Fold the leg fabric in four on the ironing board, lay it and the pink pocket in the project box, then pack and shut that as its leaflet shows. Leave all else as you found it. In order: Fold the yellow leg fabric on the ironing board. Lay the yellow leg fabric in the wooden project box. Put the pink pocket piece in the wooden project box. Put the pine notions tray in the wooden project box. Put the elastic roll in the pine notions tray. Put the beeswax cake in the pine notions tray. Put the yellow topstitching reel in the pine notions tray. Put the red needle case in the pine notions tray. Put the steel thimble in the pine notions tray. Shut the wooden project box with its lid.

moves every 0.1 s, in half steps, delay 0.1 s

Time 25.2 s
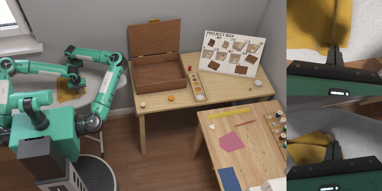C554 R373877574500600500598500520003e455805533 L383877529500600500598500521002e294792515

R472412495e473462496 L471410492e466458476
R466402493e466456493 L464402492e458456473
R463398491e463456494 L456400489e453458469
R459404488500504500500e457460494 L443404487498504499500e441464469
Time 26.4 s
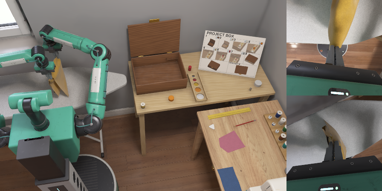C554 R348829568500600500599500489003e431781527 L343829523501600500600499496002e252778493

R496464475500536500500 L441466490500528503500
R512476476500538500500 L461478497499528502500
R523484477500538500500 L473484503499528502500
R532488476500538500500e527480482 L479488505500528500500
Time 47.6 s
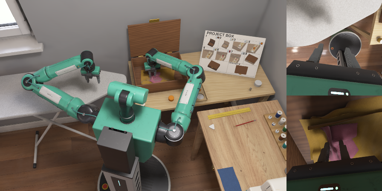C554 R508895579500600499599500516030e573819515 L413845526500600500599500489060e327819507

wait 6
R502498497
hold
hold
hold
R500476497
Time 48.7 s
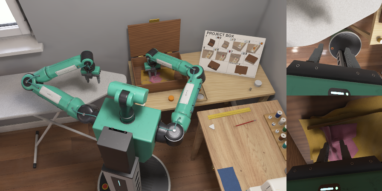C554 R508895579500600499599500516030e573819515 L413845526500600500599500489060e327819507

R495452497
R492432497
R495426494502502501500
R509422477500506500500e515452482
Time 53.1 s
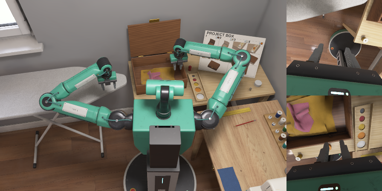C554 R554860559500600501599500515030e641798520 L440845512500600500599500515060e362819471

R571558447e567530457
R573560449e565532453
R572560453e563536452
R567564464497500500500e554542458
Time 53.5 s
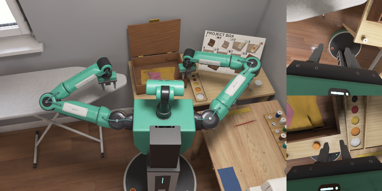C554 R568872549500600501599500515030e655806510 L440845512500600500599500515060e362819471

R561562477
R548552485
R531534490
R515518493
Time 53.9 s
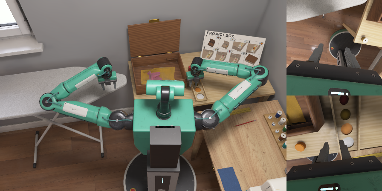C554 R580884544500600500599500515030e662813503 L440845512500600500599500515060e362819471

hold
hold
hold
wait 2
R500498500
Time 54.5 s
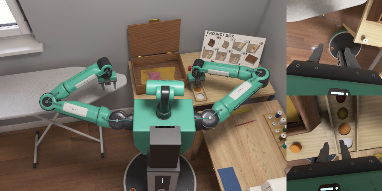C554 R581886544500600500599500515030e663813503 L440845512500600500599500515060e362819471

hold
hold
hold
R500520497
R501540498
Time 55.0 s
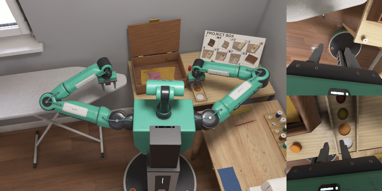C554 R581886544500600500599500515030e662814503 L440845512500600500599500515060e362819471

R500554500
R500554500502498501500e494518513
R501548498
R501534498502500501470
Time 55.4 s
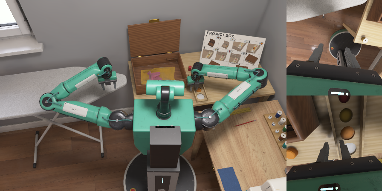C554 R581896544500600500599500516030e662817505 L440845512500600500599500515060e362819471

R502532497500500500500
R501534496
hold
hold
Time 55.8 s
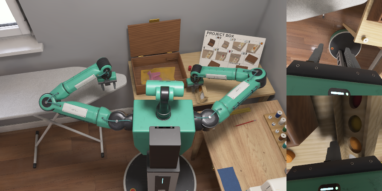C554 R580901544501600500599499516000e661819507 L440846513500600499599500515060e362819471

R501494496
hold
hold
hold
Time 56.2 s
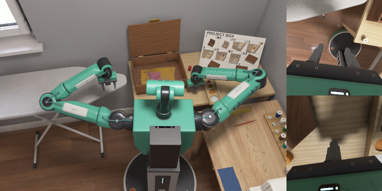C554 R581901544500600500599500516000e661819506 L440845512500600500599500515060e362819471

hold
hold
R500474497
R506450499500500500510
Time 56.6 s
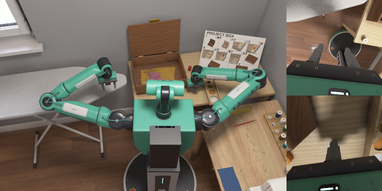C554 R581901544500600500599500516000e662818506 L440845512500600500599500515060e362819471

R531440505500502500507
R561446511500504500524
R586458517500506500500e539496437
R593472517500506500518e538500436
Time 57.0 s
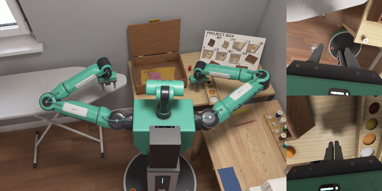C554 R589889546500600501599500514023e668816496 L440845512500600500599500515060e362819471

R578482514500506500500
R555488509
R528492505
hold
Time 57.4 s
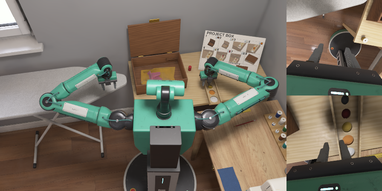C554 R604886549499600500599501511030e673818487 L440845512500600500599500515060e362819471

hold
hold
hold
R500520497
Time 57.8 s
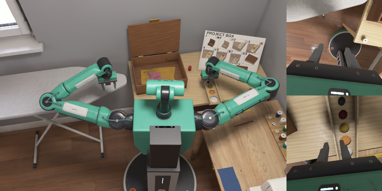C554 R604886549500600500599500511030e673817487 L440845512500600500599500515060e362819471

R500540497500502500500
R501554498
R501554498
R500548497
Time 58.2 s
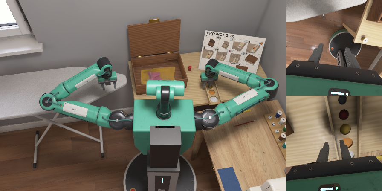C554 R604894549500600500599500510030e672821489 L440845512500600500599500515060e362819471

R500534497500500500470
R501518498
R501508498
hold
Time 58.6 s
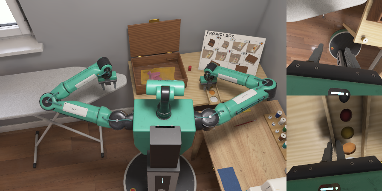C554 R604900549500600500599500510005e672823490 L440845512500600500599500515060e362819471

hold
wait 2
R498478499
R497454500e500482497
R485428507e493470507
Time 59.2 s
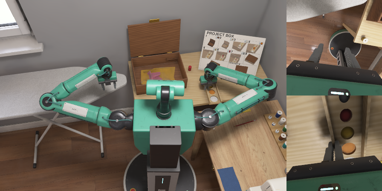C554 R604897549500600500599500510005e672821489 L440845513500600500599500515060e362819471

R471418516e481462523
R448420529500498500500
R430430541500496500500
R418436547
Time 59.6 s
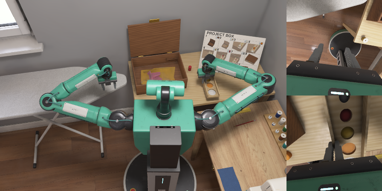C554 R594881555500600500599500511005e666813498 L440845512500600500599500515060e362819471

R417440549500498500500
R415444548500496500500e431458571
R414448549e421460571
R408456550e417468569
